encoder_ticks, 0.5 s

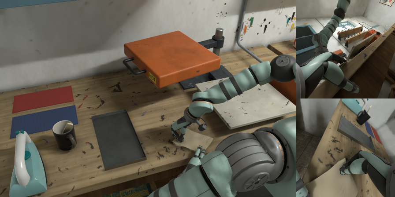R joints 98 -1 -108 62 -97 38 -163, 432 191 16, -9 -15 -98, 49 85 -18, 0, tips 11 37 105, 17 40 105, 4 41 105. L joints 8 58 -63 106 44 44 -30, 336 152 -23, 59 -57 -57, -41 39 -82, 78, tips 13 5 105, 18 -83 105, 3 -89 105. Torso joints 299. Camera -271 556 832, 75 -24 -61, -32 -95 -1
3166,2035,819,2749,945,2485,198,0,11,37,105,17,40,105,4,41,105,2137,2709,1333,3259,2543,2548,1702,78,13,5,105,18,-83,105,3,-89,105,299

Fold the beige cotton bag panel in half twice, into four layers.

3164,2034,818,2746,945,2485,196,0,14,54,99,17,30,101,4,37,103,2139,2705,1330,3250,2538,2552,1706,78,13,4,105,18,-83,106,3,-89,106,298
